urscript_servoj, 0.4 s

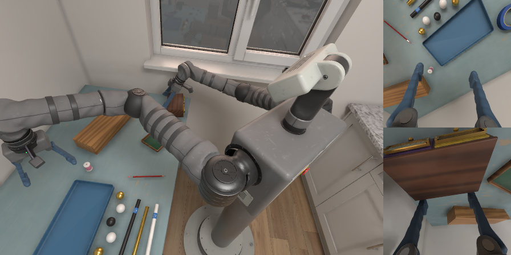R joints 63 10 -52 58 -145 86 134, 728 -9 891, 28 41 -87, -83 56 0, 110. L joints 93 3 77 85 41 130 44, 441 615 1070, 0 0 -100, 0 100 0, 124. Camera -80 472 1678, 50 -45 -74, -61 -79 7
servoj([1.1017, 0.1791, -0.9096, 1.0175, -2.5229, 1.5018, 2.3349]) # right
rq_move(29) # right
servoj([1.6217, 0.0560, 1.3390, 1.4844, 0.7201, 2.2667, 0.7724]) # left
rq_move(0) # left

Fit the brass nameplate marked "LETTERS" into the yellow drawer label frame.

servoj([1.0355, 0.2826, -0.9120, 1.2398, -2.5951, 1.5416, 2.5087]) # right
